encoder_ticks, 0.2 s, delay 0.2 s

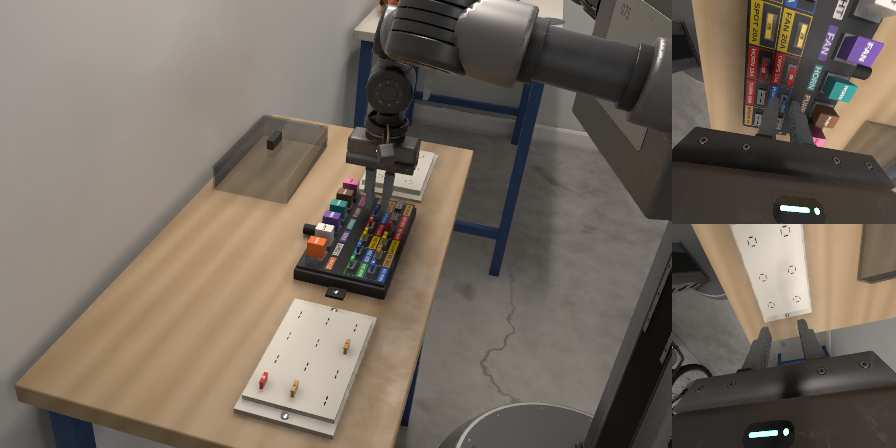R joints 123 53 -122 136 -73 10 95, 384 -338 152, 0 0 -100, 96 -27 0, 38. L joints 98 -12 -111 87 -68 9 84, 457 -68 54, 0 0 -100, 96 -26 0, 16. Torso joints 712. Camera 551 938 639, -2 -85 -53, -100 -1 7
3446,2646,659,3599,1219,2159,3130,38,3167,1913,789,3035,1273,2152,3000,16,712

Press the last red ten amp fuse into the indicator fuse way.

3445,2645,659,3599,1219,2159,3131,38,3199,1991,799,3096,1265,2163,2979,16,712
